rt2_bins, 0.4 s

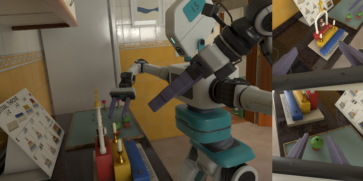R 443 -101 100, 45 67 -59, 83 -56 -1, 57. L 411 437 311, 50 -59 -64, -76 -64 0, 128. Base. Camera 630 914 450, -27 -94 -22, -95 30 -8

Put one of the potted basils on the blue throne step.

0 129 129 123 128 128 128 141 128 128 128 128 128 128 0 128 128 128
